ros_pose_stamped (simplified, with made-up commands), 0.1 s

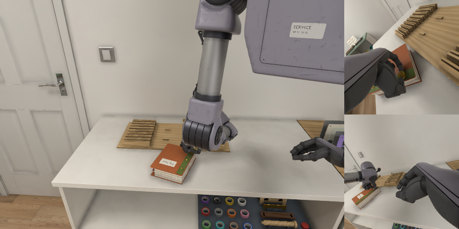R 212 -17 194, -19 83 -53, 92 34 20, 4, tips 15 37 125, 21 57 125, 5 57 125, -12 57 122, -30 58 110. L 220 385 52, 0 0 -100, 30 -96 0, 5, tips 12 -31 108, 22 -60 109, 5 -44 65, -12 -41 58, -27 -38 53. Base. Camera -551 30 690, 77 45 -46, 50 -87 -2
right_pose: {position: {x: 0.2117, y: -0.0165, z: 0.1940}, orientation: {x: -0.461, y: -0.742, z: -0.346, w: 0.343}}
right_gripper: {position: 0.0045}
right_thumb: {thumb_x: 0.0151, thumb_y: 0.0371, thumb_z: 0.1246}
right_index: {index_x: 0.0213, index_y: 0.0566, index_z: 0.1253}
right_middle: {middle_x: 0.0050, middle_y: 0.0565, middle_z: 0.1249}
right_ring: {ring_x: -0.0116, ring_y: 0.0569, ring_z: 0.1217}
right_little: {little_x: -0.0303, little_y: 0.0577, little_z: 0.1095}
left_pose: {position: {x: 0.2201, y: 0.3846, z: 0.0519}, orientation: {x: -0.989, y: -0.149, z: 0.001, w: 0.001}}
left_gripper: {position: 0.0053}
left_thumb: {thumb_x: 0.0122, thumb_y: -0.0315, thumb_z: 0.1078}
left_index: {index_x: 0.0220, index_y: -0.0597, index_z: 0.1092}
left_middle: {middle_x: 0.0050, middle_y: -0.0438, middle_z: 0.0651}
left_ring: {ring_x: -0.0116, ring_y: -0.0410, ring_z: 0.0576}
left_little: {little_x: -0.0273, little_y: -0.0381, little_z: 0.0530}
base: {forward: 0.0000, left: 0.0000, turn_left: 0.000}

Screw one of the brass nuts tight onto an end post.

right_pose: {position: {x: 0.2120, y: -0.0166, z: 0.1941}, orientation: {x: -0.461, y: -0.742, z: -0.346, w: 0.343}}
right_thumb: {thumb_x: 0.0152, thumb_y: 0.0371, thumb_z: 0.1247}
right_index: {index_x: 0.0212, index_y: 0.0567, index_z: 0.1250}
right_middle: {middle_x: 0.0050, middle_y: 0.0557, middle_z: 0.1249}
right_ring: {ring_x: -0.0119, ring_y: 0.0570, ring_z: 0.1217}
right_little: {little_x: -0.0306, little_y: 0.0581, little_z: 0.1095}
left_pose: {position: {x: 0.2208, y: 0.3863, z: 0.0519}, orientation: {x: -0.998, y: 0.063, z: -0.001, w: 0.000}}
left_gripper: {position: 0.0000}
left_thumb: {thumb_x: 0.0184, thumb_y: -0.0516, thumb_z: 0.0976}
left_index: {index_x: 0.0201, index_y: -0.0401, index_z: 0.0960}
left_middle: {middle_x: 0.0050, middle_y: -0.0448, middle_z: 0.0627}
left_ring: {ring_x: -0.0116, ring_y: -0.0419, ring_z: 0.0558}
left_little: {little_x: -0.0272, little_y: -0.0387, little_z: 0.0519}
